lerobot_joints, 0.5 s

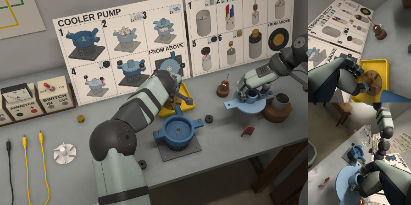R joints 140 32 33 88 14 -55 -91, 521 -163 163, -1 -1 -100, 10 100 -1, 26, tips 13 18 104, 18 57 105, 3 58 106, -10 51 102. L joints 114 9 48 69 29 -13 -47, 650 31 51, 1 0 -100, -86 52 -1, 30, tips 12 -17 104, 18 -59 106, 3 -60 105, -10 -57 102. Torso joints 631. Base. Camera 83 206 863, 55 -10 -83, -19 -98 0
{"right_j1.pos": 139.7, "right_j2.pos": 32.3, "right_j3.pos": 32.6, "right_j4.pos": 88.0, "right_j5.pos": 14.3, "right_j6.pos": -55.4, "right_j7.pos": -90.8, "right_grip.pos": 33, "right_thumb_x.pos": 13.2, "right_thumb_y.pos": 18.2, "right_thumb_z.pos": 104.4, "right_index_x.pos": 17.6, "right_index_y.pos": 56.8, "right_index_z.pos": 105.3, "right_middle_x.pos": 3.5, "right_middle_y.pos": 57.6, "right_middle_z.pos": 105.8, "right_ring_x.pos": -10.2, "right_ring_y.pos": 50.8, "right_ring_z.pos": 102.3, "left_j1.pos": 114.3, "left_j2.pos": 8.9, "left_j3.pos": 47.7, "left_j4.pos": 69.1, "left_j5.pos": 28.7, "left_j6.pos": -12.6, "left_j7.pos": -46.9, "left_grip.pos": 37, "left_thumb_x.pos": 12.4, "left_thumb_y.pos": -17.0, "left_thumb_z.pos": 104.2, "left_index_x.pos": 18.0, "left_index_y.pos": -58.7, "left_index_z.pos": 105.6, "left_middle_x.pos": 2.8, "left_middle_y.pos": -59.8, "left_middle_z.pos": 105.4, "left_ring_x.pos": -10.4, "left_ring_y.pos": -57.4, "left_ring_z.pos": 101.7, "t1.pos": 630.7, "forward.pos": 0.0, "left.pos": 0.0, "turn_left.pos": 0.0}

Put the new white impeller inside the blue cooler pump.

{"right_j1.pos": 139.7, "right_j2.pos": 32.2, "right_j3.pos": 32.6, "right_j4.pos": 88.0, "right_j5.pos": 14.3, "right_j6.pos": -55.4, "right_j7.pos": -90.7, "right_grip.pos": 14, "right_thumb_x.pos": 14.3, "right_thumb_y.pos": 38.3, "right_thumb_z.pos": 99.0, "right_index_x.pos": 17.1, "right_index_y.pos": 46.6, "right_index_z.pos": 102.4, "right_middle_x.pos": 4.1, "right_middle_y.pos": 47.9, "right_middle_z.pos": 102.1, "right_ring_x.pos": -10.2, "right_ring_y.pos": 51.5, "right_ring_z.pos": 102.3, "left_j1.pos": 124.8, "left_j2.pos": 14.9, "left_j3.pos": 50.2, "left_j4.pos": 73.3, "left_j5.pos": 35.4, "left_j6.pos": -19.4, "left_j7.pos": -48.2, "left_grip.pos": 39, "left_thumb_x.pos": 12.9, "left_thumb_y.pos": -17.3, "left_thumb_z.pos": 104.2, "left_index_x.pos": 18.0, "left_index_y.pos": -60.9, "left_index_z.pos": 105.6, "left_middle_x.pos": 2.8, "left_middle_y.pos": -61.1, "left_middle_z.pos": 105.4, "left_ring_x.pos": -10.4, "left_ring_y.pos": -61.3, "left_ring_z.pos": 101.6, "t1.pos": 630.3, "forward.pos": 0.0, "left.pos": 0.0, "turn_left.pos": 0.0}
